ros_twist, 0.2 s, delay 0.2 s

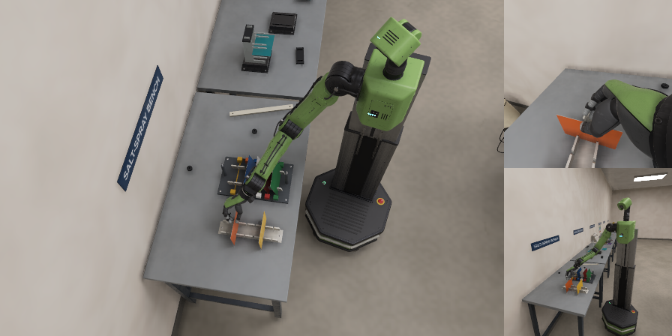R 572 -449 127, 54 20 -82, 23 -97 -8, 14, tips 15 33 124, 21 62 126, 4 61 125, -13 62 122. Base. Camera 1072 -8 1881, -39 -23 -89, -38 92 -8

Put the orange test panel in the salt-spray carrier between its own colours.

twist: {linear: {x: -0.001, y: 0.007, z: -0.050}, angular: {x: 0.05, y: 0.02, z: 0.01}}
gripper: {position: 0.012}
thumb: {thumb_x: -0.002, thumb_y: 0.012, thumb_z: 0.000}
index: {index_x: 0.000, index_y: -0.013, index_z: 0.000}
middle: {middle_x: 0.000, middle_y: -0.008, middle_z: 0.000}
ring: {ring_x: 0.000, ring_y: -0.010, ring_z: 0.000}
cmd_vel: {linear: {x: 0.000, y: 0.000}, angular: {z: 0.00}}
